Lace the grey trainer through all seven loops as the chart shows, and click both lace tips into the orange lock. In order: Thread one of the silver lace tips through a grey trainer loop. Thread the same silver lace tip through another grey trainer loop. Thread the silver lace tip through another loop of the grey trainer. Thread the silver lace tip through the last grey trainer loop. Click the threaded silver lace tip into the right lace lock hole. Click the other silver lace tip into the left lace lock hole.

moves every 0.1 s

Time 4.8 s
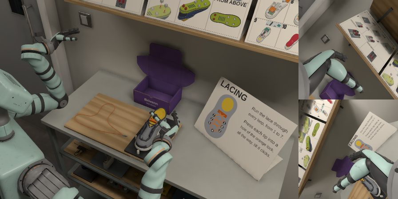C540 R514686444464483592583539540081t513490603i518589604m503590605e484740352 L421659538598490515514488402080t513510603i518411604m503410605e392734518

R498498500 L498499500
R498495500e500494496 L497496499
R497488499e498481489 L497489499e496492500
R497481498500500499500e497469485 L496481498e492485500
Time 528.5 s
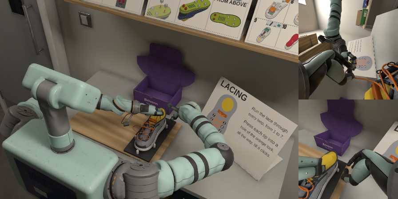C540 R528750505448583518547510588003t515528591i515551592m505536562e559698405 L513744504566565538425551543000t515468590i516456592m505462553e396709495

L497499502511510500500
L497499501511510500500
L496500501510510500500
L496500501510509500500
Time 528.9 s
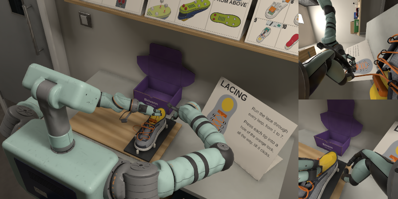C540 R528750505448584518547510588003t515528591i515551592m505536562e559697405 L512744505571559537433542561000t515468590i516456592m505462553e396707496

L496499502511509500500
L497499501511510500500
L497500501511510500500
L497500501511510500500
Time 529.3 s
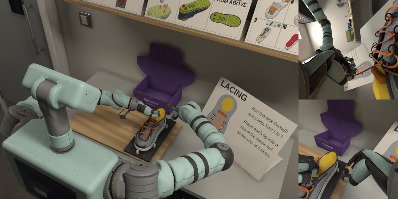C540 R528749505448584518547510588003t515528591i515551592m505536562e559697405 L511745506576554536442532575000t515468590i516456592m505462553e397705496

L496500502511510500500
L496500501511510500500
L496500501511509500500
L496500502511509500500
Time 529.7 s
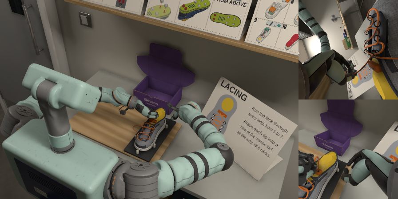C540 R528750505448584518547510588003t515528591i515551592m505536562e559697405 L510745507582547533456516588000t515468590i516456592m505462553e397704497

L496501502511509500500
L496502502509508500500
L496503502506506501500
L497505501504503501500
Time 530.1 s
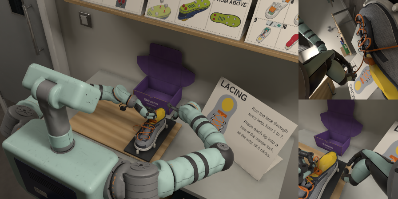C540 R528750505448584518547510588003t515528591i515551592m505536562e559697405 L508747508586543528467503594000t515468590i516456592m505462553e399703497

L498507500
L499507499
L500505498
L500502498
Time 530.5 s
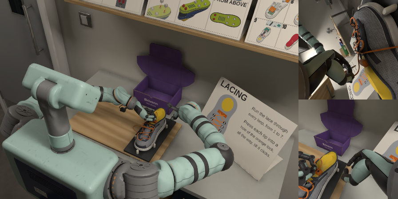C540 R528750505448584518547510588003t515528591i515551592m505536562e559697405 L508750508586543528468502595000t515468590i516456592m505462553e399705496

hold
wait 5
L500498498
hold
L499498499
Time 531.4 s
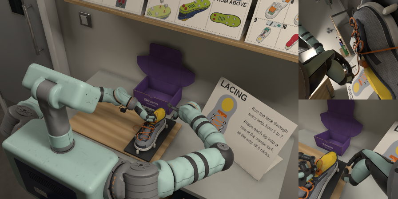C540 R528750505448584518547510588003t515528591i515551592m505536562e559697405 L508750508586543529468502595000t515468590i516456592m505462553e400705496

hold
Lt500496498i501506496
hold
hold
hold
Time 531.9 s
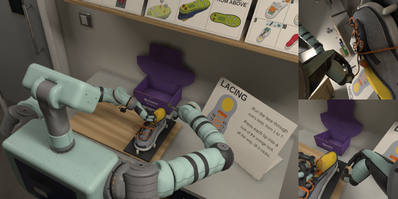C540 R528750505448584518547510588003t515528591i515551592m505536562e559697405 L508750508586543529468502595000t515468590i516456592m505462553e400705496

L499501499
L499503499501500499500
L499503499
L499502499501500499500
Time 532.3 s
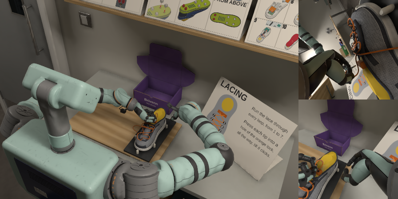C540 R528750505448584518547510588003t515528591i515551592m505536562e559697405 L508752508586542529468501595000t515468590i516456592m505462553e400707495

L499500499501500500500
L499499499
L499500499
L499501499
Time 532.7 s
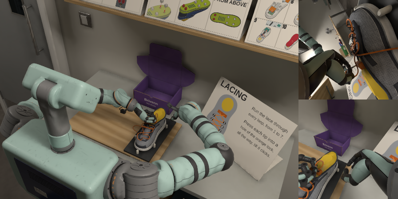C540 R528749505448584518547510588003t515528591i515551592m505536562e559697405 L508753508586542529468500595000t515468590i516456592m505462553e400707495

L500501499
L500501498
hold
Lt500495498
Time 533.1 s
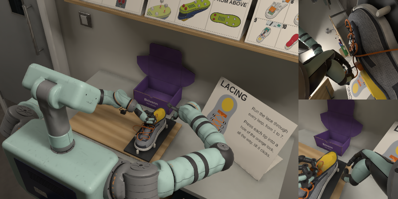C540 R528749505448584518547510588003t515528591i515551592m505536562e559697405 L508754508586542529468500595000t514468590i516456592m505462553e400708495

hold
hold
hold
hold
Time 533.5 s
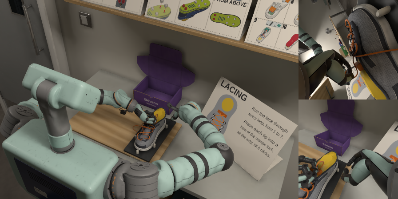C540 R528750505448584518547510588003t515528591i515551592m505536562e559698405 L508754508586542529468500595000t514468590i516456592m505462553e400708495

L499499500497500499500t501495498i501507496
L499499500495500498500t502493497i502508495
L499500500493500497500t502491496i502509494
L499501500492500497500t502489494i502510492
